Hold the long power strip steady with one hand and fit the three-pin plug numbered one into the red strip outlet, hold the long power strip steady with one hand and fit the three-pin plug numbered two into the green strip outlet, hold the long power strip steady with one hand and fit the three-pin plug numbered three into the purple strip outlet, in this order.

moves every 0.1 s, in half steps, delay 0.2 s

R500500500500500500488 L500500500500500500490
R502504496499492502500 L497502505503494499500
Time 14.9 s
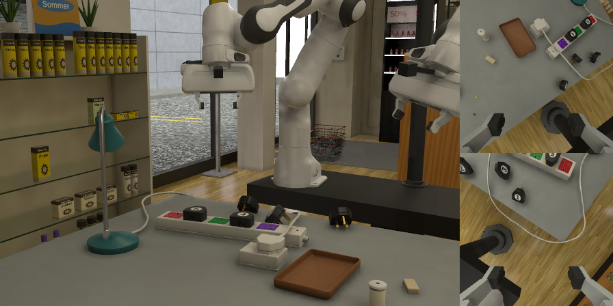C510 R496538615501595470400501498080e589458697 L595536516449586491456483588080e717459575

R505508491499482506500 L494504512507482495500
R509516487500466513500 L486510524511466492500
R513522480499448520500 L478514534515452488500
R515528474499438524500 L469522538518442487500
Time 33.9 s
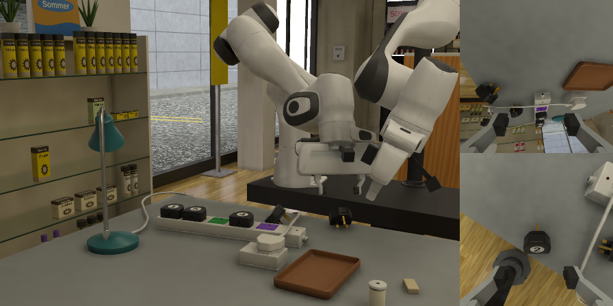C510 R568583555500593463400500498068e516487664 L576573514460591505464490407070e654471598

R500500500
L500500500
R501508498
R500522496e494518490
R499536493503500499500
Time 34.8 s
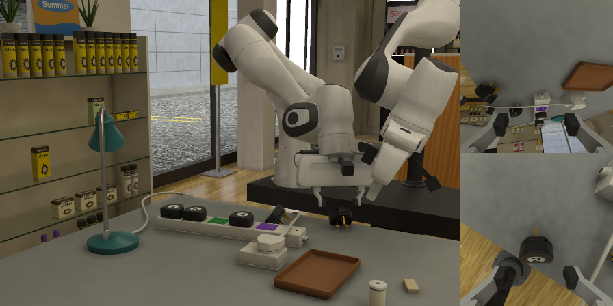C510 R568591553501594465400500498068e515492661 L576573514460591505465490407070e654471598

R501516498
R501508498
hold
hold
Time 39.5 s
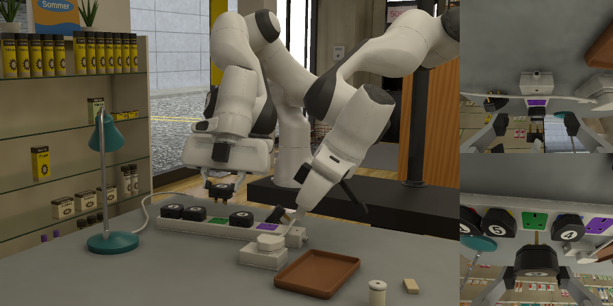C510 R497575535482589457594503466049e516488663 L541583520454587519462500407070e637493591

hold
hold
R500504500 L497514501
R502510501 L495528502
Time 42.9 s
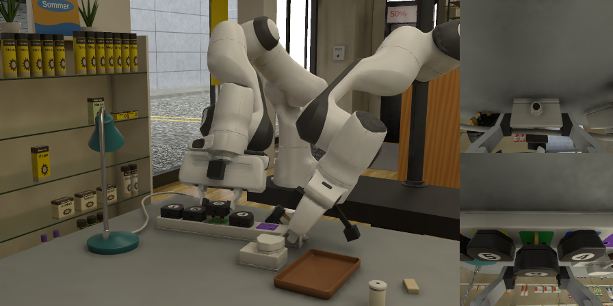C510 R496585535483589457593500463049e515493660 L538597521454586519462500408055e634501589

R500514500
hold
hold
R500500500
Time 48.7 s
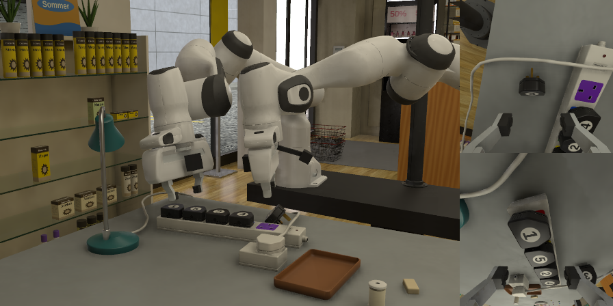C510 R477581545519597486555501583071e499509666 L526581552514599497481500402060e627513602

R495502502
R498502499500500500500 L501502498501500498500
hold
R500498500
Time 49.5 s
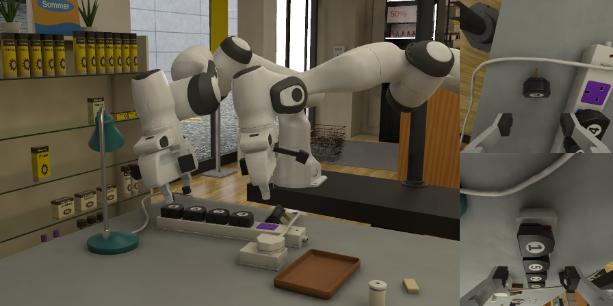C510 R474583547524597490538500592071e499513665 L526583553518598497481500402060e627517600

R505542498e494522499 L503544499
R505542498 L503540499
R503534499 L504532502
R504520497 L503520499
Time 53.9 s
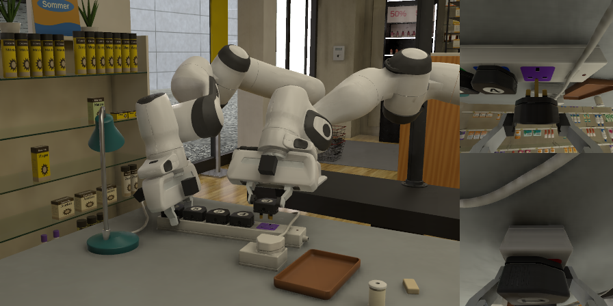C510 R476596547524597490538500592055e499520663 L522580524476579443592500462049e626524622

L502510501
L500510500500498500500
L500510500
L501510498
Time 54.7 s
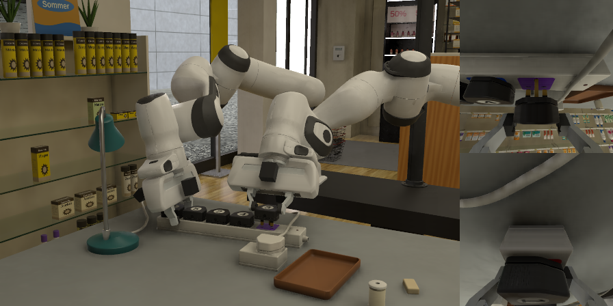C510 R476596547524597490538500592055e499520663 L522584524477579443593500463049e626526622

L498510499
L500512500
hold
hold
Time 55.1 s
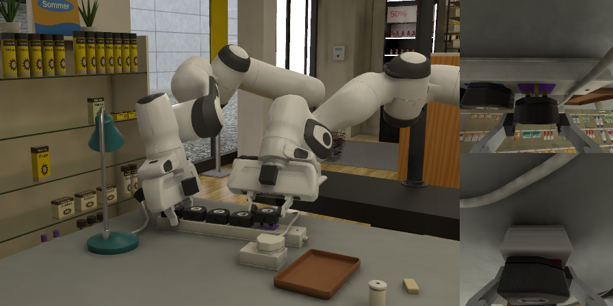C510 R476596547524597490538500592055e499520663 L522586524477579443593500463049e626527622

L500500500
hold
hold
hold
L500500500500500500510
L500500500500500500509
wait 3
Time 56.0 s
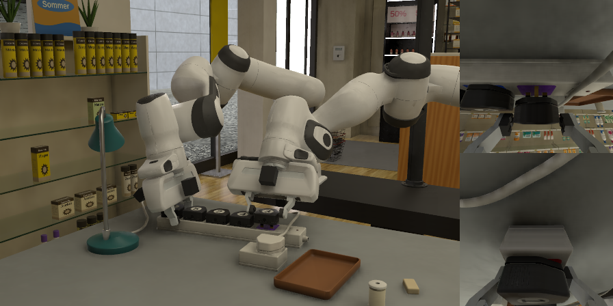C510 R476596547524597490538500592055e499520663 L522586524477579443593500462059e626527622

L499492502
L501482503
L502478505
L502486505
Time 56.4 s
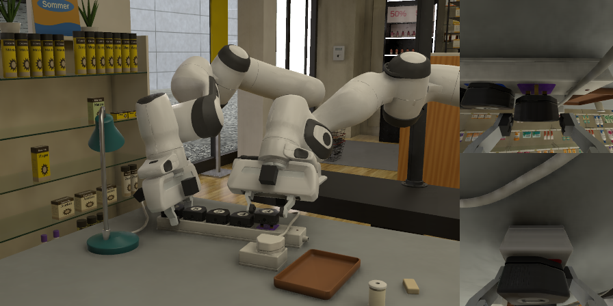C510 R476596547524597490538500592055e499520663 L522585524477579443593500463058e626526622

L501494503
hold
hold
L500500500500500500460
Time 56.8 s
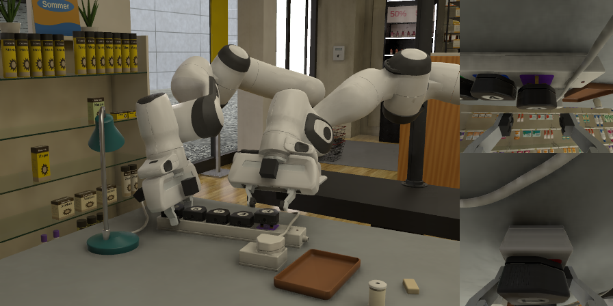C510 R476596547524597490538500592055e499520663 L523582525477579443593500463058e627524623

L500500500500500500460
L500500500500502500460
L500500500500500500466
hold
hold
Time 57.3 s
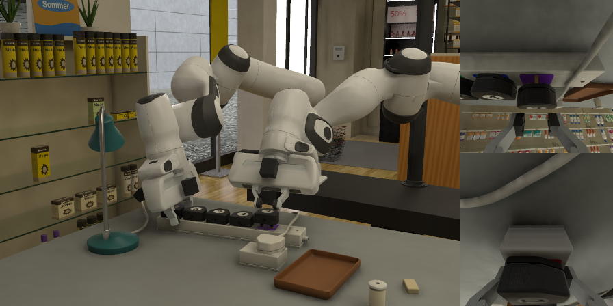C510 R476596547524597490538500592055e499520663 L523582525476579443592500462019e627524623

L500502500
L500508500
L500514500
L501520498
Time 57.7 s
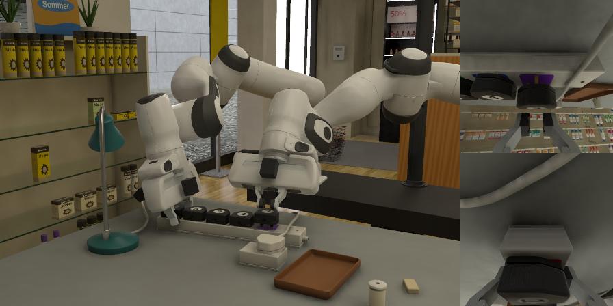C510 R476596547524597490538500592055e499520663 L523583525477579443593500463016e627524623

L503524499
L504530502
L504532502501500498500
L504536502
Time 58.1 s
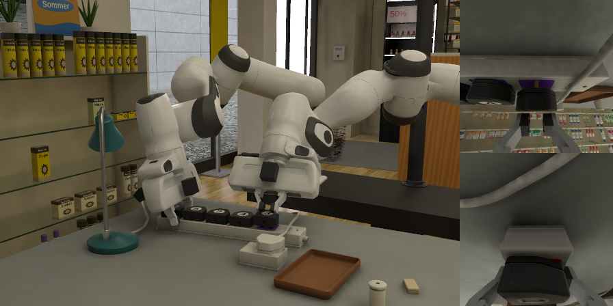C510 R476596547524597490538500592055e499520663 L523584525476578442593501462016e626525623

L505538503
L506540501
L504544500
L505546498
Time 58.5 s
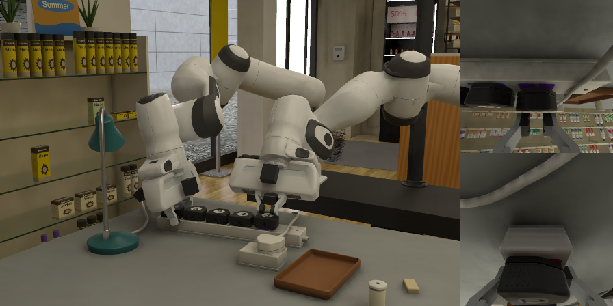C510 R476596547524597490538500592055e499520663 L523585525475578442593501462016e626526623

L506546501
hold
L505540498
hold
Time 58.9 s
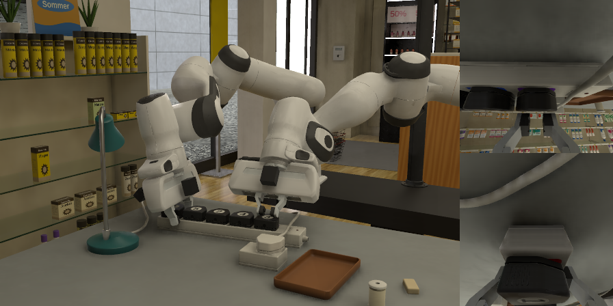C510 R476596547524597490538500592055e499520663 L523587525475578442593501462016e626526623

hold
R499502497500500500525 L503514499501500498500
L503490499500500500540
L507468499504500502540e503478508
R500498500 L515446501510502503540e508454511
R500482500 L537428503521504502540e517414511
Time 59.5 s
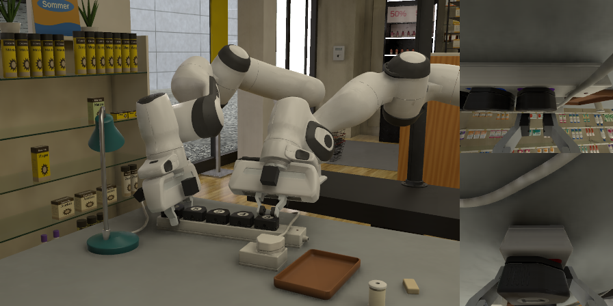C510 R476596547524597490538500593055e499520663 L523586525476578442593500462016e627526623

R499458502499502502500 L558412505531506505540e531382505
R495420506495502506500 L570414504535506506540e540376496
R490402515493502510500 L568432508536506505524e544392489
R486402527490502520500 L553462507528504503500
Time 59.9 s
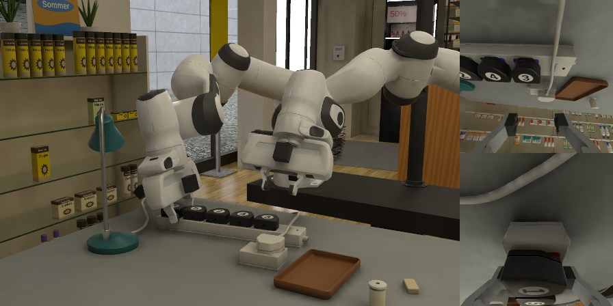C510 R476592547523597490538501592072e499517664 L531571525472584454591509460055e631508625

R485406535486502527500 L538486501517502502500
R480418544483504529500 L519500503
R478438543483504529500 L505498498503498499500
R484464537488502523500
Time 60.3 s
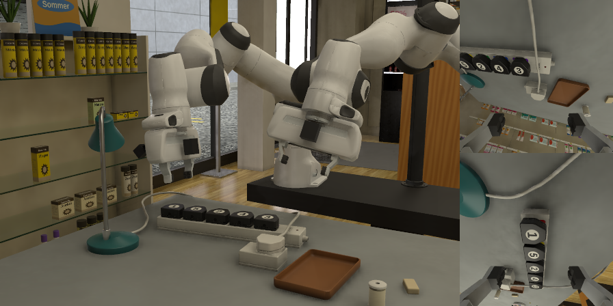C510 R473571552508598482539514591080e498499676 L543562526467590473589520459079e638491623

R488486523493500514500e503474530
R492500512 L500502500
R496502504499500502500
R503500499500500500500
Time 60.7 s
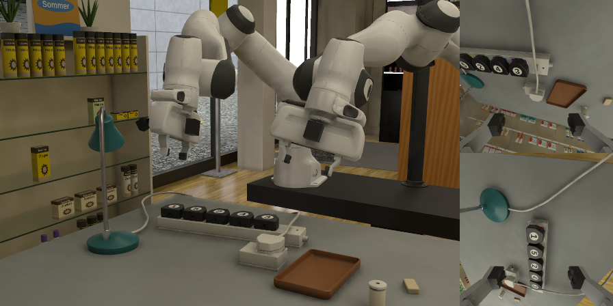C510 R470561560490595472537530588080e500486687 L543561526467591474589520460079e638490623

hold
hold
L500500500
hold
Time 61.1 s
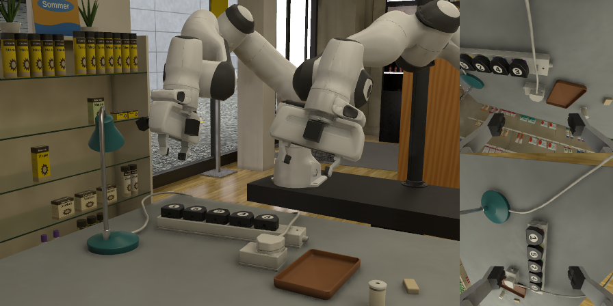C510 R469562560489595472537530588080e500486687 L543561526468591474589520460079e638490623

hold
hold
hold
hold
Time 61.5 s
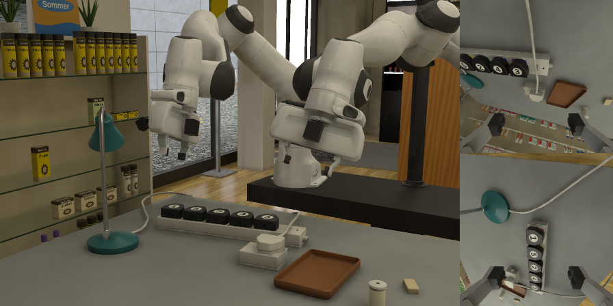C510 R469562560489595472537530588080e500486687 L543561526468591474589520460079e638490623

hold
hold
hold
hold
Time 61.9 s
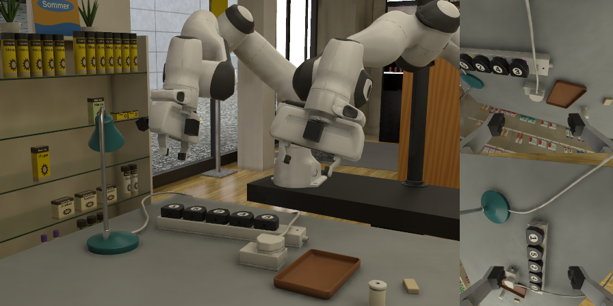C510 R469562560489595472537530588080e500486687 L543561526468591474589520460079e638490623

done
